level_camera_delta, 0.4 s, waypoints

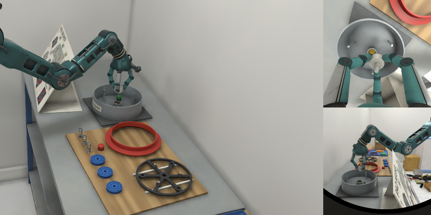R -84 813 1595, -1 100 0, -89 -1 -45, 32, tips 0 -25 152, 20 12 152, -22 12 152. Base. Camera 945, 7 49 87, 99 -13 0

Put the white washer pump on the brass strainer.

R499520525501494500485t500513495i485490492m515491493 B500500500
